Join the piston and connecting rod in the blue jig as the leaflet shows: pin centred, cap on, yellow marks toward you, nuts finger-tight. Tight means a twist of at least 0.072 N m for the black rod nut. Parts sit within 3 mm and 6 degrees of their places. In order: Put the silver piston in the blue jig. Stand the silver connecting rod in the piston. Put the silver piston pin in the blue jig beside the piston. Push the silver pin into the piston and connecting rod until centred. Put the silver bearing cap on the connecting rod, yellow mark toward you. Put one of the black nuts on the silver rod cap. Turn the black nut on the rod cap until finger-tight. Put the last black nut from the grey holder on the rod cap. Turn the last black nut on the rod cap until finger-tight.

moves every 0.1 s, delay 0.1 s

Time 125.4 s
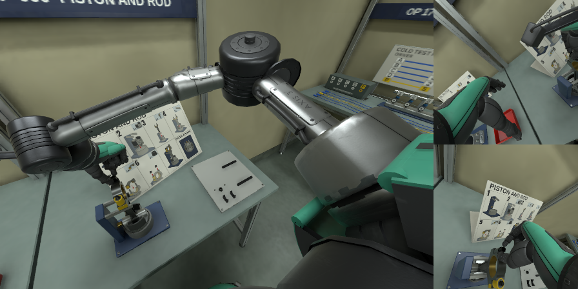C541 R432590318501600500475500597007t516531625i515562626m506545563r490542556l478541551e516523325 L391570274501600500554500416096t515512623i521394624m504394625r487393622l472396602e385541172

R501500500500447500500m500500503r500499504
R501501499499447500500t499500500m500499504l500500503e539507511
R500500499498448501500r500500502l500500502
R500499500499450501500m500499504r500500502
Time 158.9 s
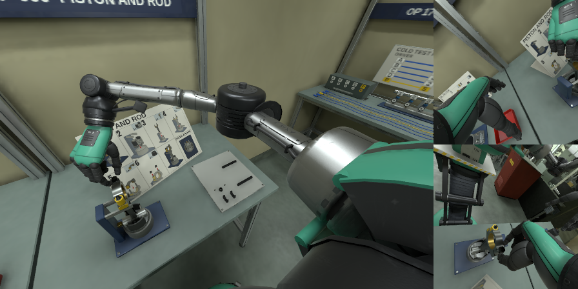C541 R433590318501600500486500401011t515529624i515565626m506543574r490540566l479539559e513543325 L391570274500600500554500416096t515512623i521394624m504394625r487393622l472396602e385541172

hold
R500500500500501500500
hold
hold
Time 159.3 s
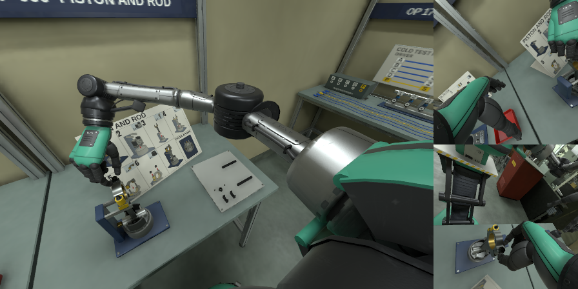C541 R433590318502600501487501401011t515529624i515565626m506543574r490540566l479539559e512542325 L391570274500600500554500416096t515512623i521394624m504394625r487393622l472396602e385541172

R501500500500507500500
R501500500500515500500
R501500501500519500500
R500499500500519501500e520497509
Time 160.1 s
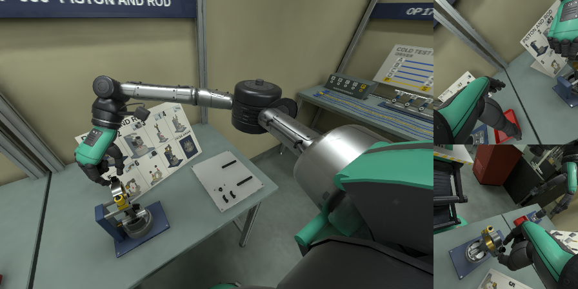C541 R433590318502600500453501412011t515529624i515565626m506543574r490540566l479539559e522542329 L391570274500600500554500416096t515512623i521394624m504394625r487393622l472396602e385541172

R501500500500519500500
R501499500500519501500
R500499500500519501500
R500499500500518501500e515493503
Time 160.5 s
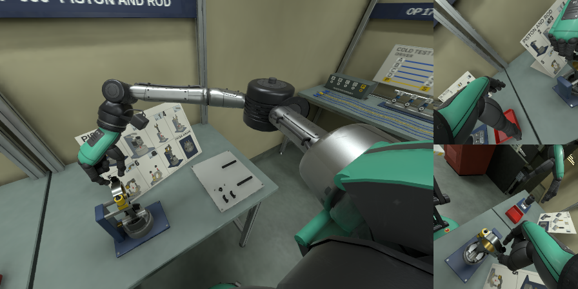C541 R433590318502600500431501428011t515529624i515565626m506543574r490540566l479539559e529542331 L391570274500600500554500416096t515512623i521394624m504394625r487393622l472396602e385541172

R500499500500515500500
R501499500500510500500
R500501500500505500500
R500500500
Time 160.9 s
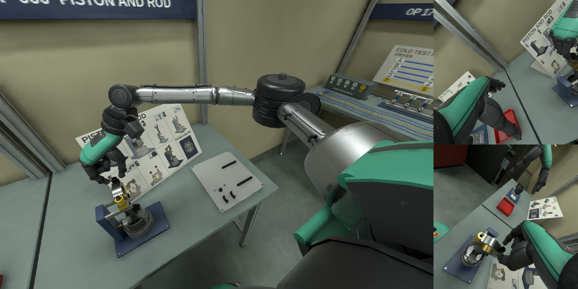C541 R433591318502600500417501444011t515529624i515565626m506543574r490540566l479539559e534540332 L391571274500600500554500416096t515512623i521394624m504394625r487393622l472396602e385541172

hold
hold
R500500500t499505500i500494500
R500501500
Rt500505500i501493500
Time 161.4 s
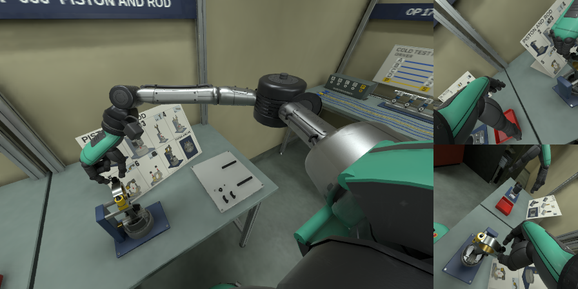C541 R433591318502600500417501445009t515530624i515564626m506543574r490540566l479539559e534540332 L391571274500600500554500416096t515512623i521394624m504394625r487393622l472396602e385541172

Rt501505500i501493500
Rt500502500i500498499
R500500500500502500500t501507498i501491497m500500499
R500500500500509500500t502514495i503484494m500500497r500500497l500500497
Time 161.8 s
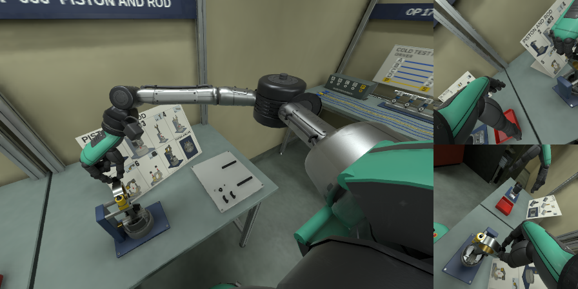C541 R433591318502600500417501445003t515534625i516559627m506544574r490540566l479539559e534540332 L391571274500600500554500416096t515512623i521394624m504394625r487393622l472396602e385541172

R500500500500517500500t502520492i504479491
R501499500500522500500m500500497r500500497l501500497
R501499500500524500500t502520492i502479491m500500497r500500497l501501498e511485501
R501499500500524501500m500500497l501501498
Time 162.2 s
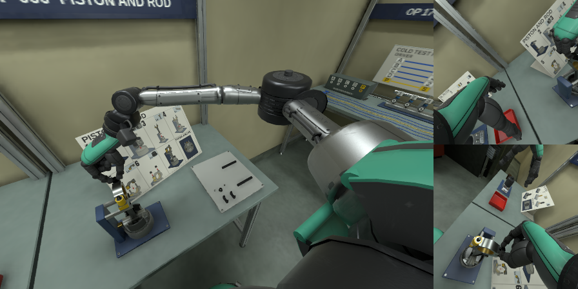C541 R433591318502600500408502462000t514535624i519557626m506544571r490540563l479540556e537538333 L391571274500600500554500416096t515512623i521394624m504394625r487393622l472396602e385541172

R500499500500523501500t505520493m500500497r500500497l500500498
R500499500500523500500t508518493i497480491m500500497r500501497l500500498
R500499500500522500500t510518494m500500497l500500498
R500499500500515500500
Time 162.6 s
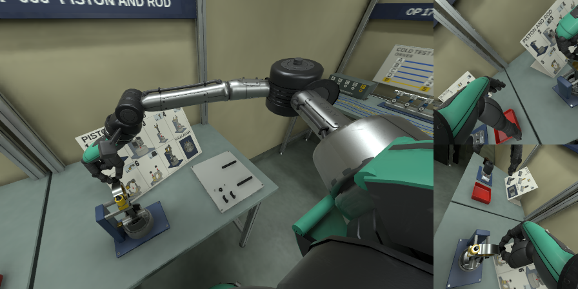C541 R433591318501600499400501494000t510537623i522555626m506544567r490540559l479540554e540532333 L391571274500600500554500416096t515512623i521394624m504394625r487393622l472396602e385541172

Rt511520493i503481492m500500497r500501498l500501498
hold
Rt501514495i502486494m500501498
Rt499514494i500485493r500501499
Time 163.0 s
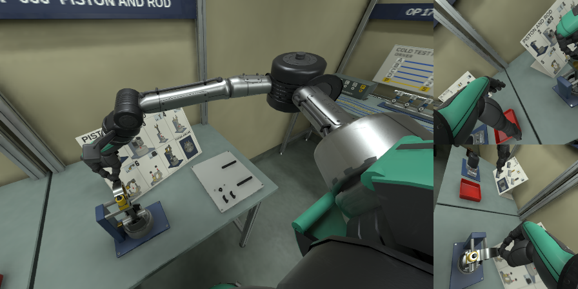C541 R433590319500600500400500507000t518541623i519551624m506544564r490542557l478541552e540530333 L391571274500600500554500416096t515512623i521394624m504394625r487393622l472396602e385541172

hold
hold
hold
Rt501511495i498488494m500500501r499500500
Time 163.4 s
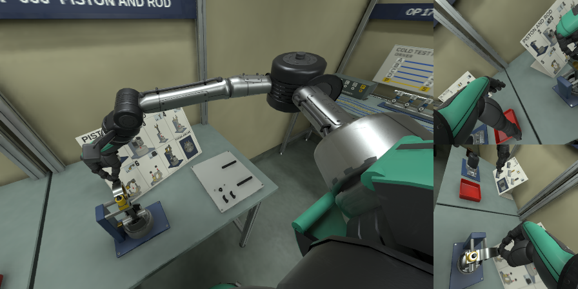C541 R433590319500600500400500507000t516541623i522550624m506545563r490543556l478541551e540530333 L391571274500600500554500416096t515512623i521394624m504394625r487393622l472396602e385541172

Rt499502499i496497498m500499505r499500503l500500503
Rt499492501i495509500m500498508r500497506l501497505
Rt501489502i497514502m500500506r500498505l500498505
Rt501489502i497515502m500500503r500499503
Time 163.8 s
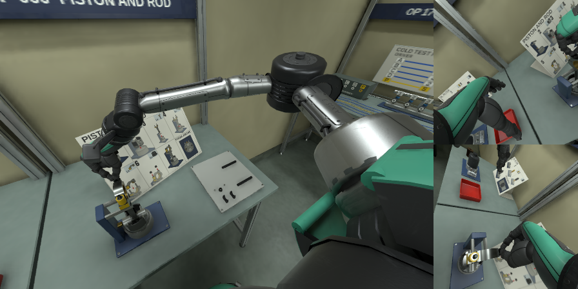C541 R433590318500600499400500507000t514539622i518551623m506543568r490542559l478540554e540530333 L391571274500600500554500416096t515512623i521394624m504394625r487393622l472396602e385541172

Rt501489502i498509501m500500502r500500502l500500502
Rt501489502i499502500m500500502r500500502l501500502
Rt502489502m500500502r500500502
Rt502489503m500500502r500500502l501500502
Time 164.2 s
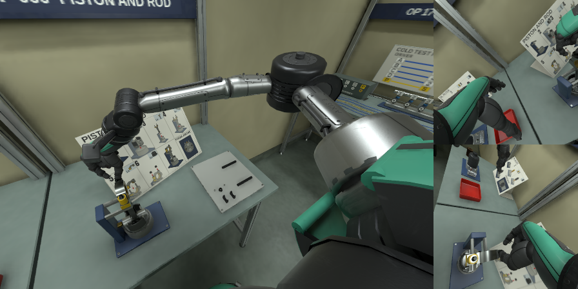C541 R433590319500600500400501507006t514534623i515565625m506543572r490540563l478539558e540530333 L391571274500600500554500416096t515512623i521394624m504394625r487393622l472396602e385541172

Rt502491502m500500502r500500502
Rt500502500l500500501
R500500500t499505499r500500501
R500500500500495500500t499506499e501498500
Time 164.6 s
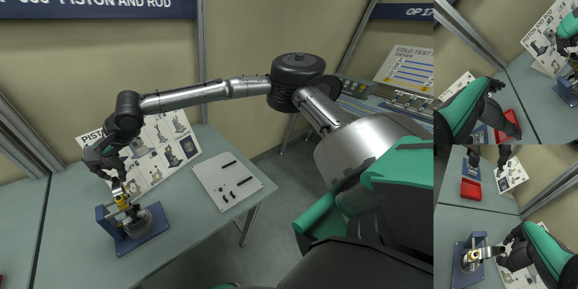C541 R433591318501600499400501507016t516524625i515565625m506543574r490540566l479539560e540531333 L391571274500600500554500416096t515512623i521394624m504394625r487393622l472396602e385541172

R500500500500488500500
R500499500500483500500
R500500500500481500500
R500499500500481500500
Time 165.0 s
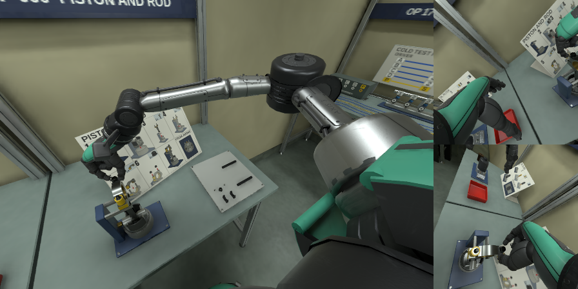C541 R433591318501600499400501493010t515529624i515565625m506543574r490540566l479539560e540531333 L391570274500600500554500416096t515512623i521394624m504394625r487393622l472396602e385541172

R500500499500481500500
R500499499500481500500
R500500499500481500500
R501500500500481500500e491507499
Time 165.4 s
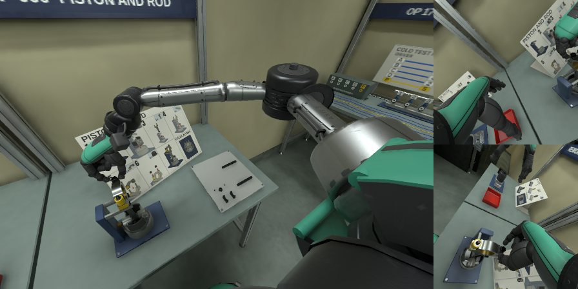C541 R433591318501600500405501467010t515529624i515565625m506543574r490540566l479539560e538536333 L391570274500600500554500416096t515512623i521394624m504394625r487393622l472396602e385541172

R501500500500481500500
R500500500500481500500
R500500500500481500500
R500500500500481500500
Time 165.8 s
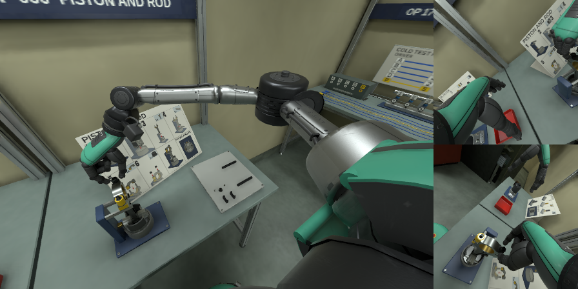C541 R433591318501600500417501444010t515529624i515565625m506543574r490540566l479539560e534539332 L391571274500600500554500416096t515512623i521394624m504394625r487393622l472396602e385541172

R500500500500481500500
R500500500500481499500
R500499500500481499500
R500499499500481500500e482501495
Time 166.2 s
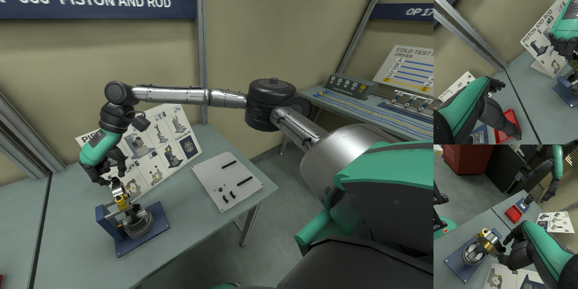C541 R433591318501600500435501424010t515529624i515565625m506543574r490540566l479539560e528542331 L391571274500600500554500416096t515512623i521394624m504394625r487393622l472396602e385541172

R500500499500481500500
R500500500500483500500
R500500500500487499500
R501500500500492499500
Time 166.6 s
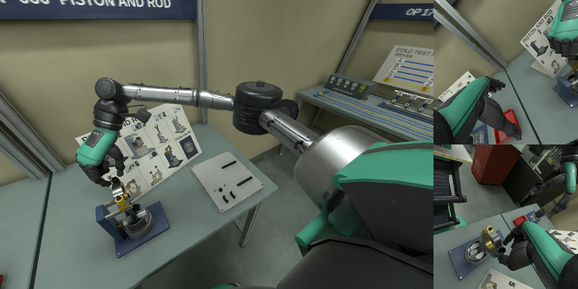C541 R433591318501600500457501410010t515529624i515565625m506543574r490540566l479539560e521543329 L391571274500600500554500416096t515512623i521394624m504394625r487393622l472396602e385541172

R500499500500496500500
R501500500500498500500
hold
R500500500
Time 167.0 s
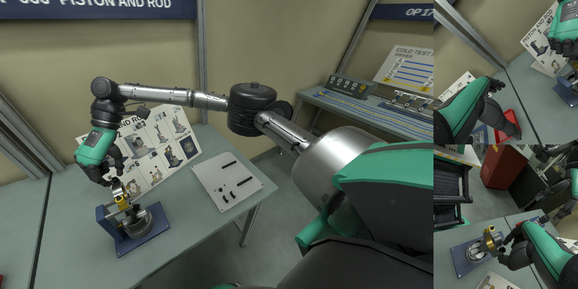C541 R433591318502600500464501407010t515529624i515565625m506543574r490540566l479539560e519543328 L391571274500600500554500416096t515512623i521394624m504394625r487393622l472396602e385541172

hold
hold
R500500500500501500500
R499500500500505500500t500504500i500495500
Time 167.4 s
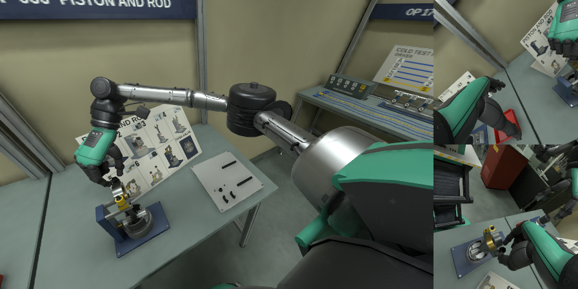C541 R433591318502600500465501406010t515529624i515565625m506543574r490540566l479539560e519543328 L391571274500600500554500416096t515512623i521394624m504394625r487393622l472396602e385541172

R499501500501508500500
R499501500501506500500t500504500i501495500
Rt500504500i501495500
Rt500504500i501495500
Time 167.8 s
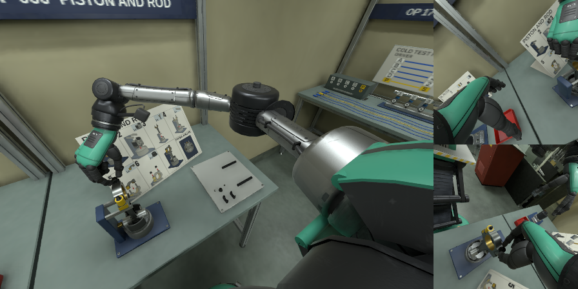C541 R433591318502600501458502409004t515533624i516560625m506543574r490540566l479539560e520543329 L391571274500600500554500416096t515512623i521394624m504394625r487393622l472396602e385541172

Rt500504499i500495499
Rt501516494i502484493m500500498r500500498l500501498
Rt503527488i505475487m500500497r500500497l501500497
Rt502523491i504479491m500500497l501501497
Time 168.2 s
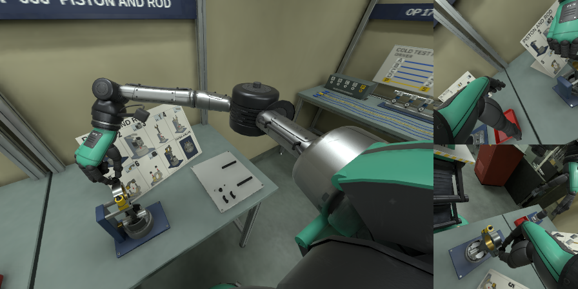C541 R433591318502600501457502410001t515535624i516557625m506544573r490540565l478539559e520543329 L391571274500600500554500416096t515512623i521394624m504394625r487393622l472396602e385541172

R500499500500501500500t501513495i502488495m500500497r500500497l501501497
R500499500500506500500i502488496m500500497r500500497e506496503
R500499500500511500500t501512496m500500497l500500498
R501499501500514500500t501513496m500500497r500500497l500500498
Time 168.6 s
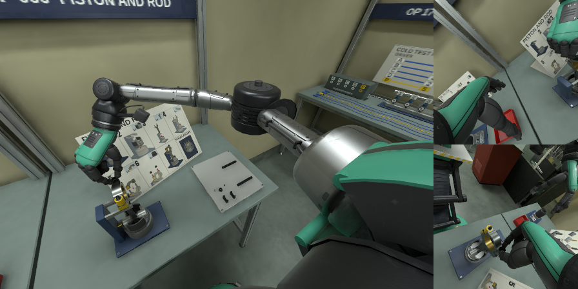C541 R433591318502600501453502412001t515535624i516557625m506544569r490540561l479540555e521542329 L391571274500600500554500416096t515512623i521394624m504394625r487393622l472396602e385540172

R500499501500515501500t502515495i502487495m500500497l500500498
R500499500500515501500t502513496i502488496m500500497r500501497l500501498
R500499500500514501500t503515495i502486494m500500497l500501498
R500499501500514500500t503513496i502488496m500500497r500501498
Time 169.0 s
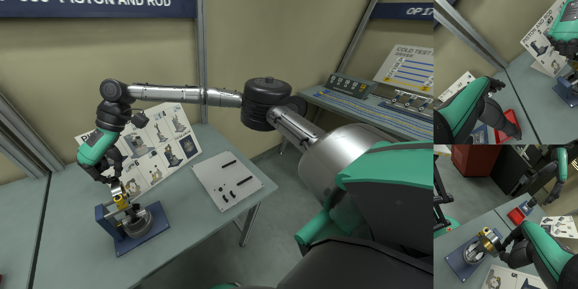C541 R433591318502600500436501423001t514535624i516557625m506544566r490541558l478541553e527541331 L391570274500600500554500416096t515512623i521394624m504394625r487393622l472396602e385541172

R500499501500515500500m500501498r500501499l500501499
R500499501500515500500t504513496m500501498r500501499e511492502
R500499500500515500500
R500499500500514500500
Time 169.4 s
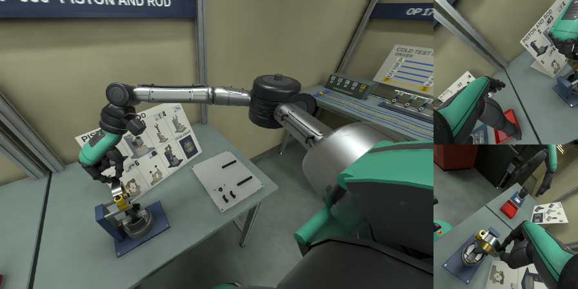C541 R433591318502600500422502437002t514535624i516558625m507545563r490542557l478542551e531541332 L391571274500600500554500416096t515512623i521394624m504394625r487393622l472396602e385541172

R500500500500514501500i502488495r499501499
R500500501500514501500
R500500501500515500500t505515495i502487495
R500499501500515500500
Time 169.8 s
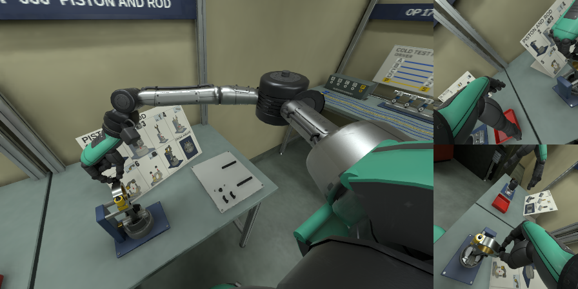C541 R432592318501600500411501454002t513534624i517557625m507545563r490543556l478542551e535539333 L391571274500600500554500416096t515512623i521394624m504394625r487393622l472396602e385541172

R500499500501515500500t506518494i502484494
R500499500500514500500t507521492i503481492e504487500
R500499501500513500500t507524490i503479490
R500500501500509500500t508527488i503476488
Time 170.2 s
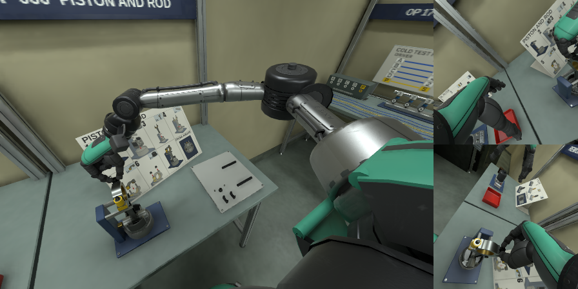C541 R432592318502600500404501473001t513535624i519557625m507545562r489543556l478542551e538535333 L391571274500600500554500416096t515512623i521394624m504394625r487393622l472396602e385541172

Rt508524490i500477489
R500499500t509516495i499485494r500501499l500500499
Rt510518494
Rt511521492i501482492
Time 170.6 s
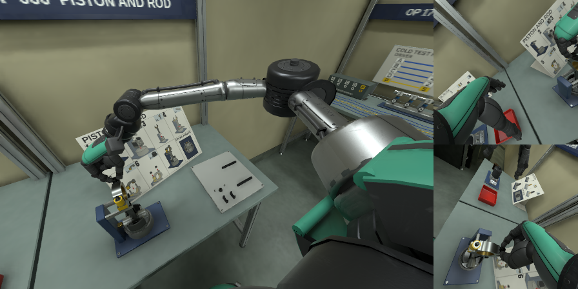C540 R433592318502600500402501478001t512535624i518557625m507545562r490543555l478542551e538533333 L391571274500600500554500416096t515512623i521394624m504394625r487393622l472396602e385541172

Rt505511496i501490496
Rt499501500i501500500r500499500l500500501
Rt499500500i501501500
Rt499499500i501501500
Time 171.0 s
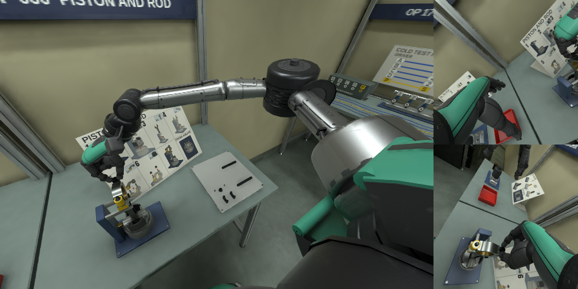C541 R432592318502600500402501478003t512533624i518558625m507545562r490543555l477542551e538533333 L391571274500600500554500416096t515512623i521394624m504394625r487393622l472396602e385541172

R500500500t500499500i500502500
Rt500498500i500502500
Rt500497500i500504500
Ri500502500m500500501r500500501
Rt502498500i499502500m500499505r500499504l501498503
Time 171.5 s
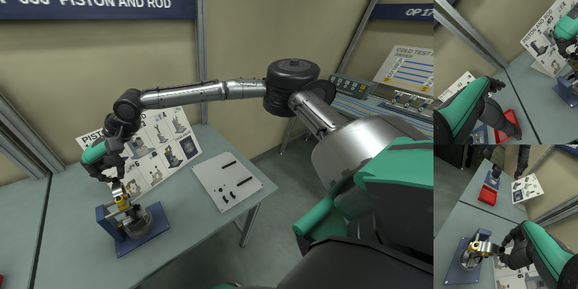C541 R432592319502600500402501478007t512531624i518561625m507545562r490542555l477542551e538533333 L391571274500600500554500416096t515512623i521394624m504394625r487393622l472396602e385541172

Ri498501500m500499506r500499503l502497504
Rt503500500m500500506r500498506l501499504
Ri499501500m500500503r500500504l500500502
Rt501500500i499501500m500500502r500500503l500500502
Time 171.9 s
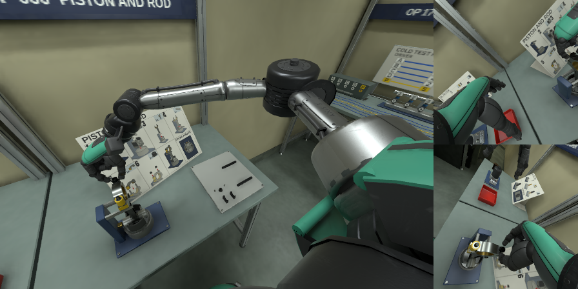C541 R432592318502600500402501478009t514529624i516563625m507544568r490541560l478540555e538533333 L391571274500600500554500416096t515512623i521394624m504394625r487393622l472396602e385541172

Rm500500502r500500502
R500499500500499500500r500500502l500500502
R500499500500496500500m500500502r500500502
R500499499500494500500m500500502r500500502l501500502
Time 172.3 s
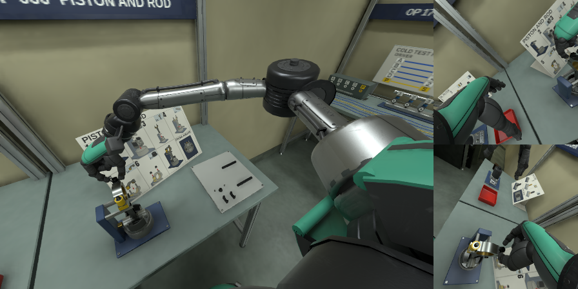C541 R432591318502600500403501477010t515529624i515564625m507544571r490541564l478540557e538533333 L391571274500600500554500416096t515512623i521394624m504394625r487393622l472396602e385541172

R500499499500494500500l501500501
R501499500500496500500m500500502l501500501
R501499500500498500500r500500501l500499501
hold
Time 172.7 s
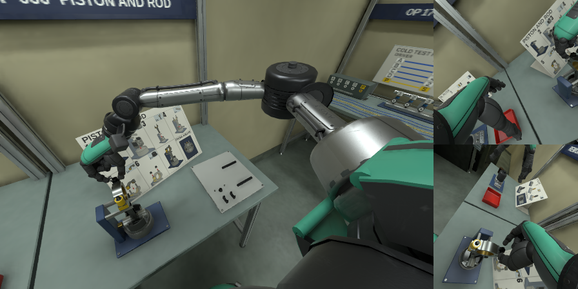C541 R433591318502600500405501470010t515529624i515564625m507544573r490541565l479540559e538534333 L391571274500600500554500416096t515512623i521394624m504394625r487393622l472396602e385541172

R500500500
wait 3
Rt500494500i499506500
Rt500493500
Ri500506500
